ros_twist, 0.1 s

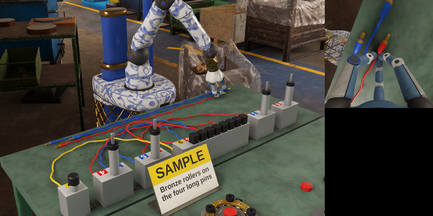R 351 286 16, 1 26 -96, 100 -2 0, 3, tips 0 -14 148, 6 3 149, -6 4 147. Base. Camera 1649 -1074 764, -72 56 -40, 61 79 -1

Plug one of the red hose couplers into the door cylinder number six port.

twist: {linear: {x: -0.001, y: 0.001, z: 0.053}, angular: {x: 0.00, y: 0.00, z: 0.00}}
gripper: {position: 0.000}
thumb: {thumb_x: 0.000, thumb_y: 0.000, thumb_z: 0.000}
index: {index_x: 0.000, index_y: 0.000, index_z: 0.000}
middle: {middle_x: 0.000, middle_y: 0.000, middle_z: 0.000}
cmd_vel: {linear: {x: 0.000, y: 0.000}, angular: {z: 0.00}}
